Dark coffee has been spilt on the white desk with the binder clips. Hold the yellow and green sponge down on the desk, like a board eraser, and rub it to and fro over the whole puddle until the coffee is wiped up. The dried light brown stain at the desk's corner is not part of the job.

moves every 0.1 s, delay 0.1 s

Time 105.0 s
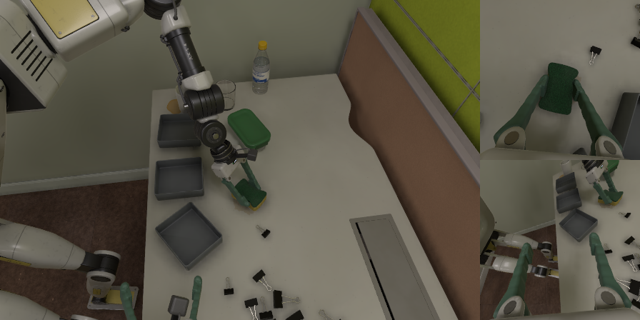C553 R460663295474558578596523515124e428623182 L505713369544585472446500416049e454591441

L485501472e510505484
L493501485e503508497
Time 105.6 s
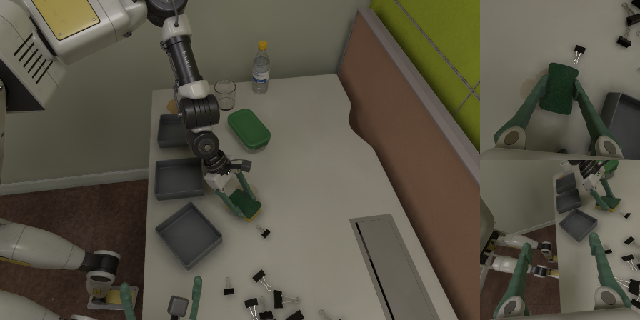C553 R460664295474557578596523515124e428623182 L506713368544586472446500416049e453594443

L526501540
L523501537
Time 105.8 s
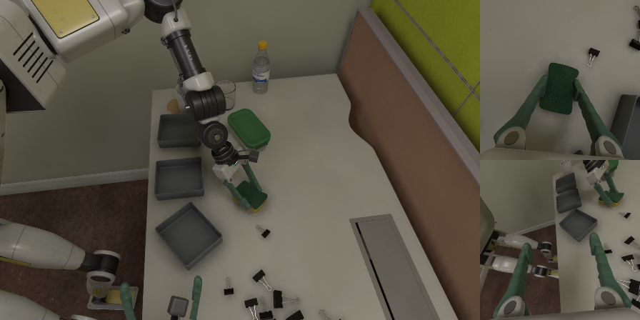C553 R460664295474557578596523515124e428623182 L511713377543586472446500416049e451593447

L517501527
L510501517
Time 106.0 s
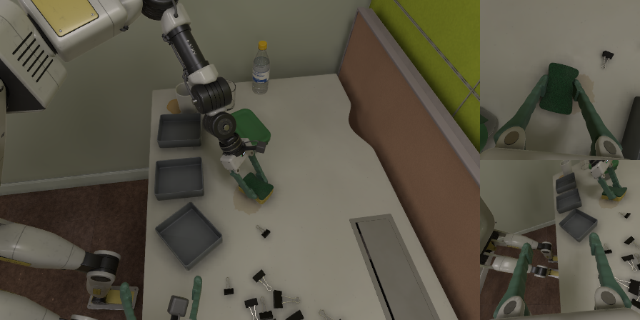C553 R460664295474558578596523515124e428623182 L515713382543585472446500416049e449593449

L505501508
hold
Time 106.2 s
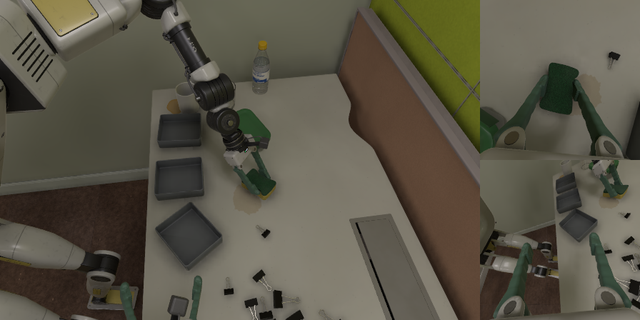C553 R460664295474557578596523515124e428623182 L516713384544585472446500416049e448593449

L500501501
hold
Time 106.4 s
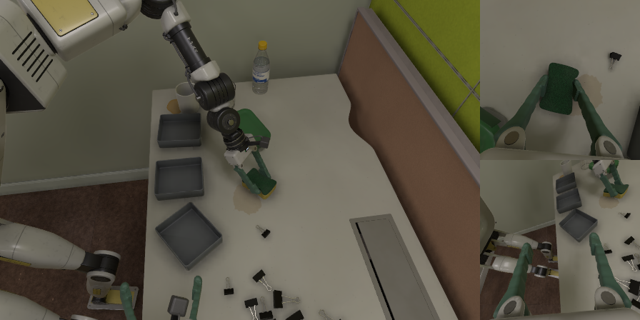C553 R460664295474557578596523515124e428623182 L516713385544585472446500416049e448593449

L503498502
L508491504
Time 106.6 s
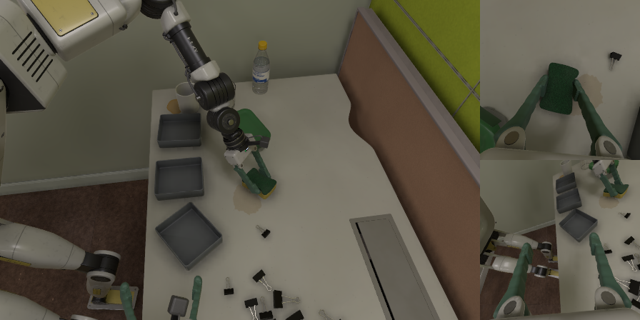C553 R460664295474557578596523515124e428623182 L516713385544585472446500416049e448593449

L515484509
L524480517e497490502
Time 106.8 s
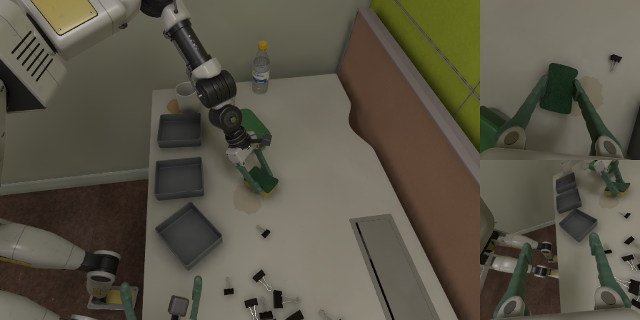C553 R460664295474557578596523515124e428623182 L519709387544585472446500416049e448591450

L530480524500499500500e497494503
L533483530500498500500
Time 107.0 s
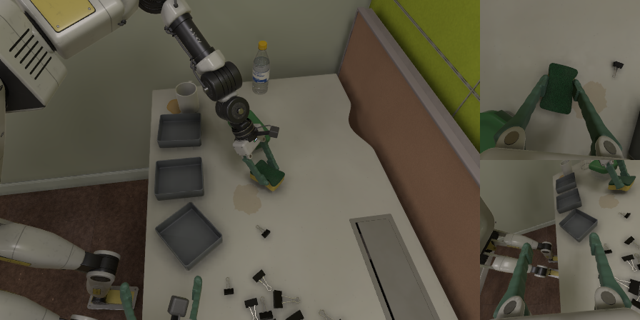C553 R460663295474557578596523515124e428622182 L526705392544585472446500416049e447589450

L533489534
L536491535500498500500
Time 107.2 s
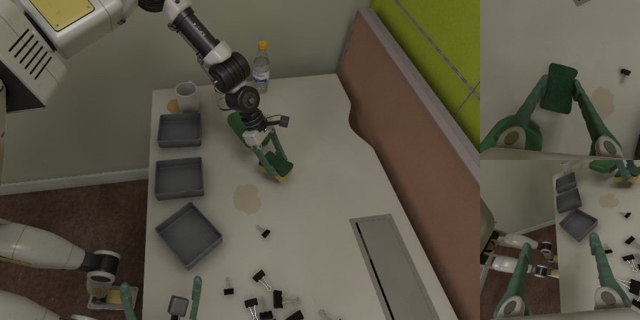C553 R460664295474558578596523515124e428623182 L533702399544586472447500415049e447589450

L534496536501497500500
L533499537
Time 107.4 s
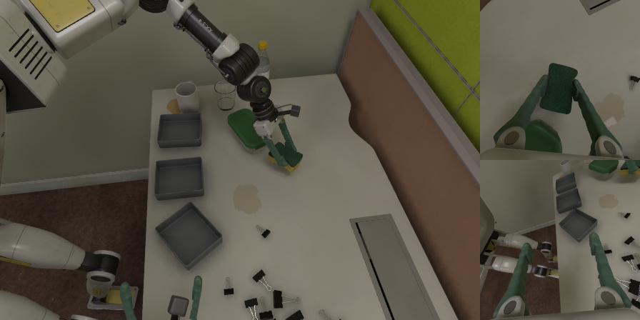C553 R460664295474558578596523515124e428623182 L541701407544586474449500414049e449589448

L533502538500498500500
L532506538500498500500
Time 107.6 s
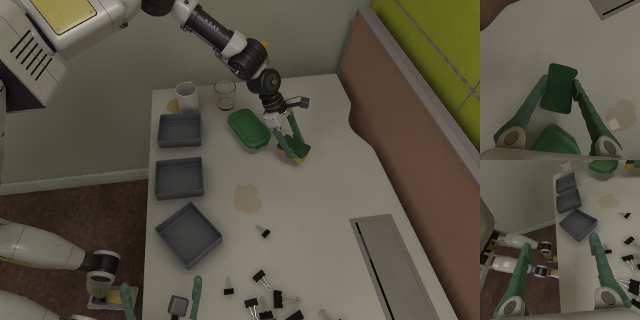C553 R460664295474558578596523515124e428623182 L548702415544586474450499413049e451592446

L530509538500498499500
L526512536501498499500
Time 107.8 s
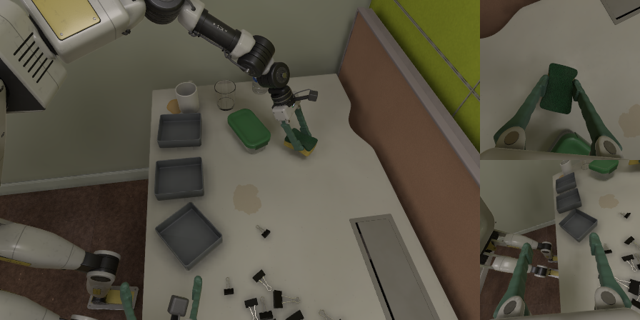C553 R460664295474558578596523515124e428623182 L555703423544586474451499413049e454597442

L522515532501498499500
L517516526
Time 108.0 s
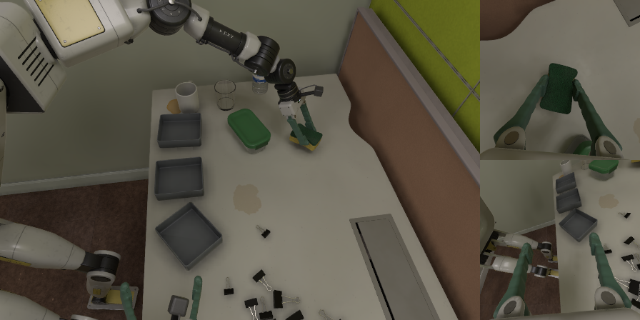C553 R460664295474558578596523515124e428623182 L560707430544586475452499412049e456603438

L511516521
L507513514
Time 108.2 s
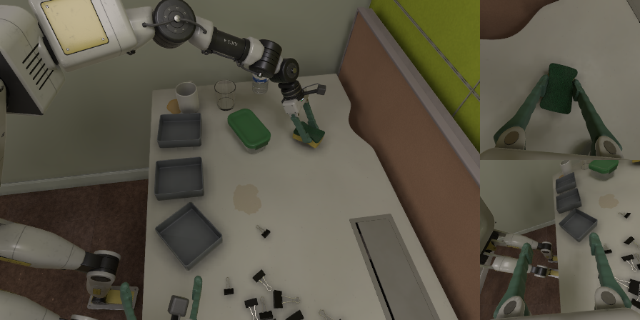C553 R460664295474558578596523515124e428623182 L562710434545586475452500412049e457611435

L504509508
hold
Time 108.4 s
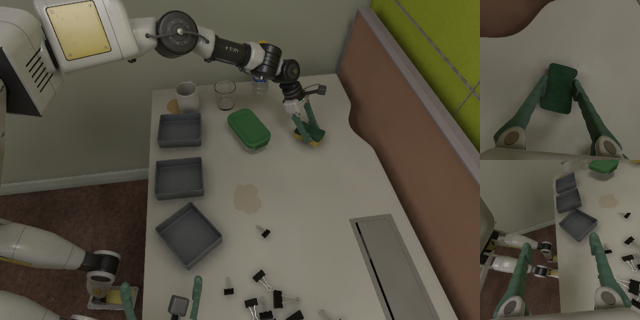C553 R460664295474558578596523515124e428623182 L563712436545586475452500412049e458615433

L500501501
hold
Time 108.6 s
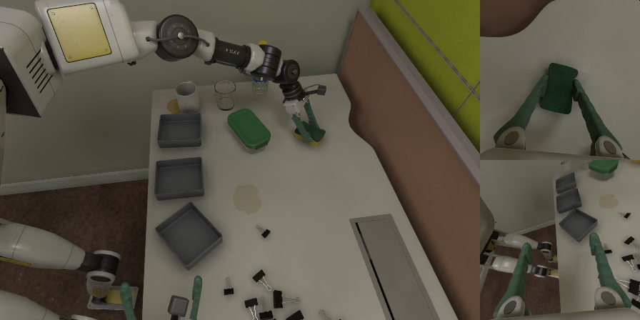C553 R460664295474558578596523515124e428623182 L563712436545586475452500412049e458615433

hold
hold
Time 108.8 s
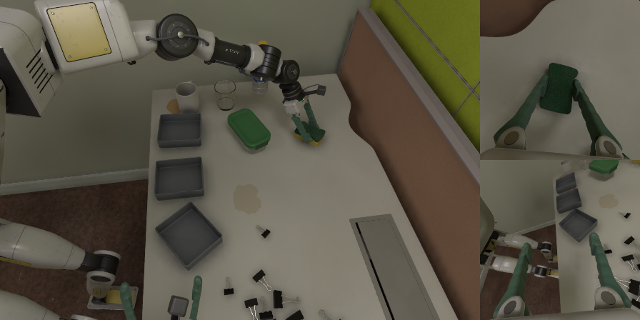C553 R460664295474558578596523515124e428623182 L563712436545586476452500412049e458615433

L500501501500500500540
L500501501500500500540
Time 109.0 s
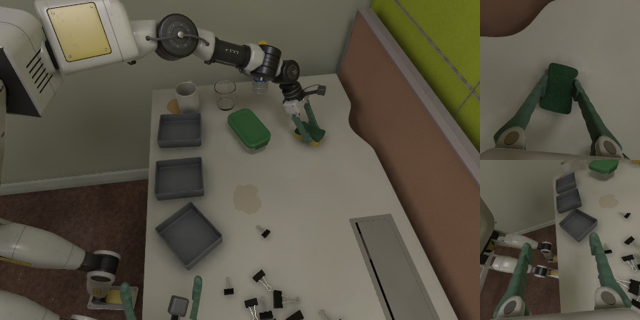C553 R460664295474557578596523515124e428623182 L563712437545586476452500412049e458615433

L500500500500500500540
L500500500500500500540
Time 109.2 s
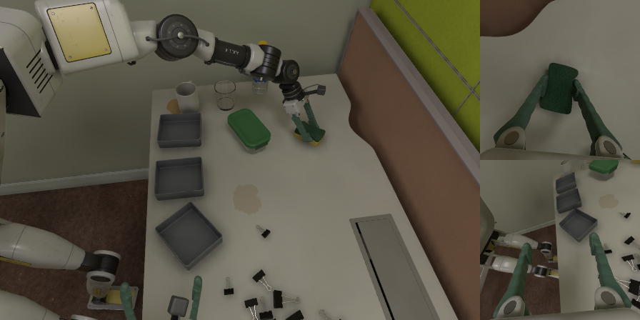C553 R460664295474557578596523515124e428623182 L563712437545586475452500412058e458615433

L500500500500500500540
hold
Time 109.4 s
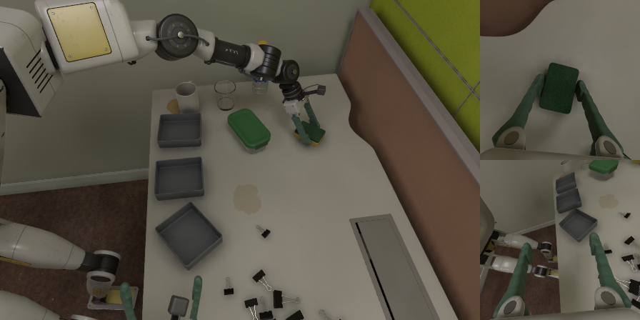C553 R460664295474557578596523515124e428623182 L563713437545586475452500412083e458615433

hold
hold
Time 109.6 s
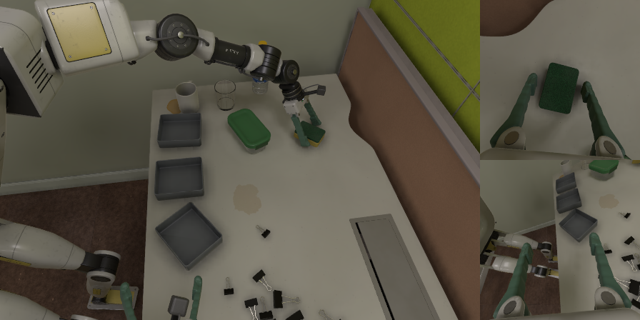C553 R460664295474557578596523515124e428623182 L563712437545586475452500412098e458615433

L500499500
L497493502
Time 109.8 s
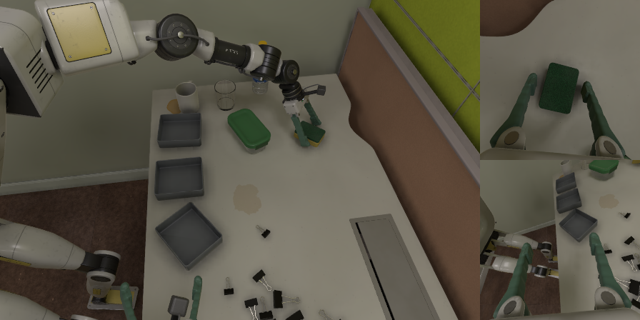C553 R460664295474557578596523515124e428623182 L563712436545586475452500412098e458615433

L492484505
L486474508
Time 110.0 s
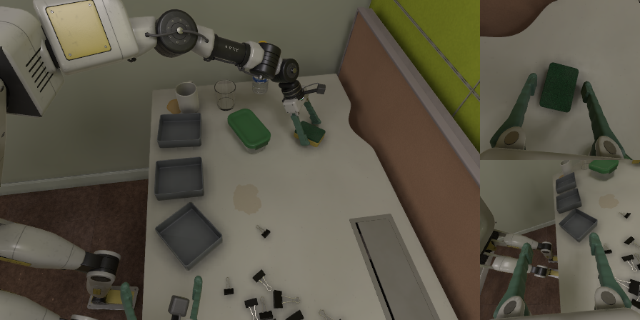C553 R460664295474557578596523515124e428623182 L562709438546586476452500412098e456610437

L482467509
L480463510e480463530
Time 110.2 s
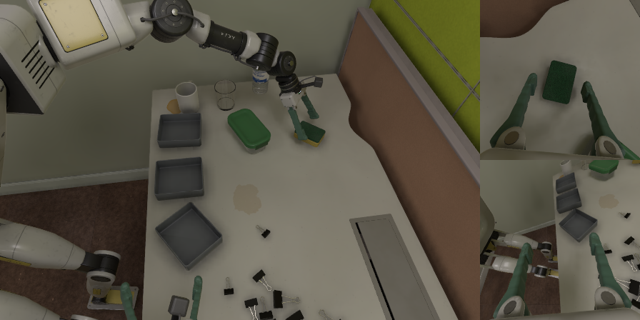C553 R460664295474557578596523515124e428623182 L558702440546585476452501412098e453600443

L480464510
L483469509
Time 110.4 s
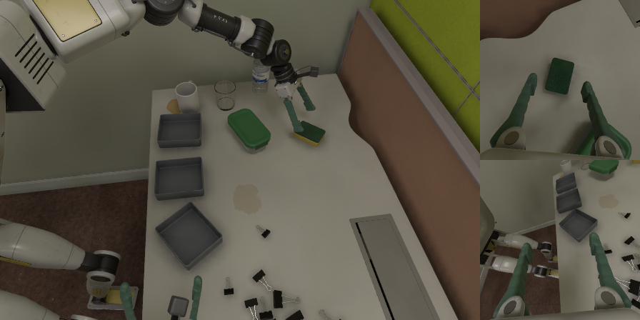C553 R460664295474557578596523515124e428623182 L554694442546585476452501412098e448593450

L486475507
L490481505
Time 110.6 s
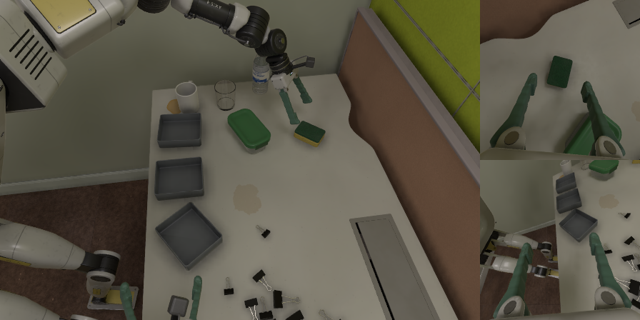C553 R460664295474557578596523515124e428623182 L551688443546585476452501412098e445588453

L493487503
L496493502
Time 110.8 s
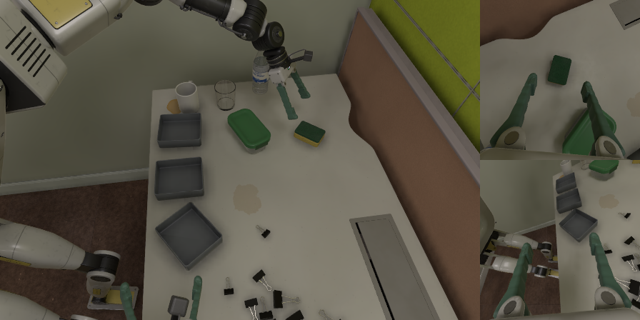C553 R460664295474557578596523515124e428623182 L549685444546586476452500412098e443586455

hold
L500500500
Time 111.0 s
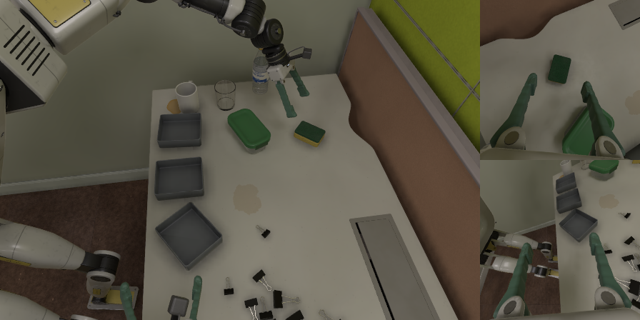C553 R460664295474557578596523515124e428623182 L548685444545586476452500412098e443585455

hold
L500500500
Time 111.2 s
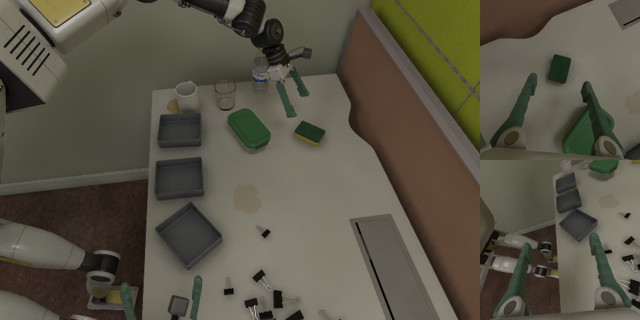C553 R460664295474557578596523515124e428623182 L548685444545586475452500412098e443585455

hold
hold
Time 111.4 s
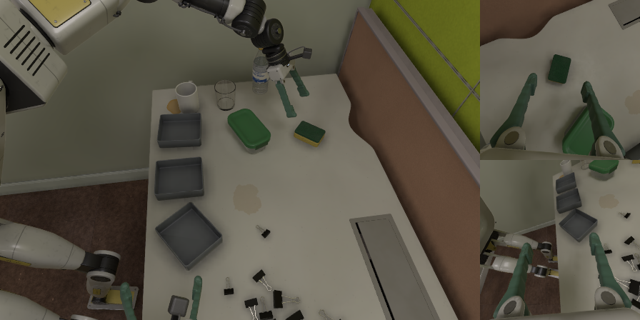C553 R460664295474557578596523515124e428623182 L548685444545586475452500412098e443585455

hold
hold
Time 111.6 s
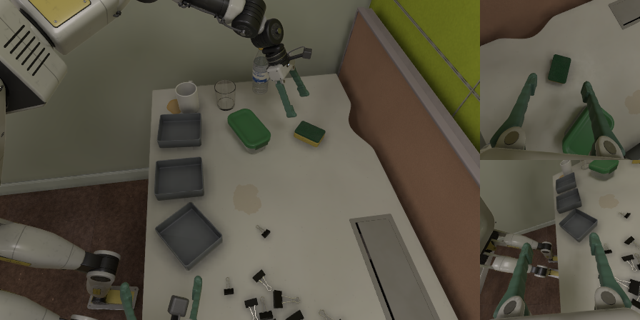C553 R460664295474557578596523515124e428623182 L548685444545586475452500412098e443585455

hold
hold
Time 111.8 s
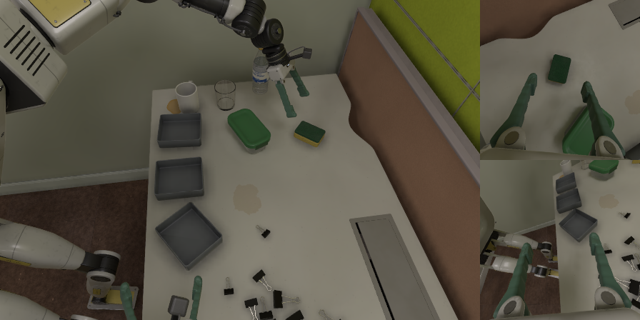C553 R460664295474557578596523515124e428623182 L548685444545586475452500412098e443585455

hold
hold
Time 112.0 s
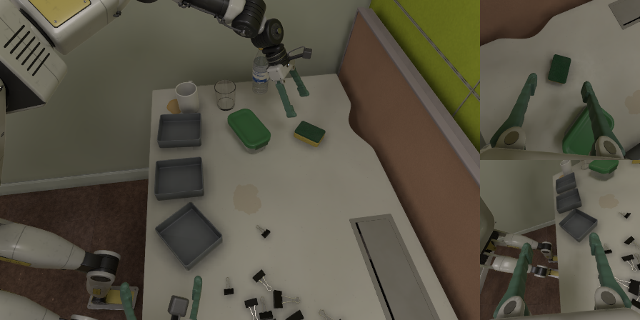C553 R460664295474557578596523515124e428623182 L548685444545586475452500412098e443585455

hold
hold
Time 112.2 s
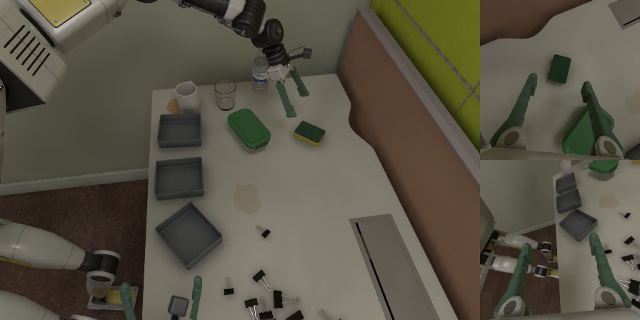C553 R460664295474557578596523515124e428623182 L548685444545586475452500412098e443585455

hold
hold
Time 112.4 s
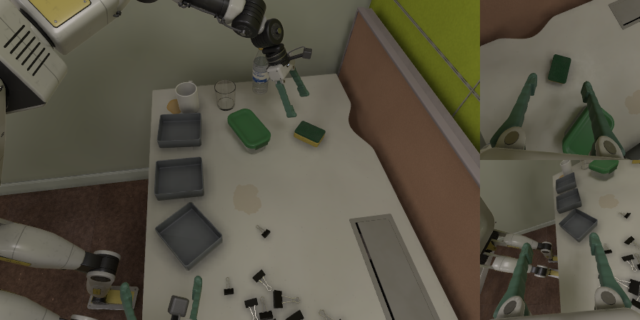C553 R460664295474557578596523515124e428623182 L548685444545586475452500412098e443585455

done
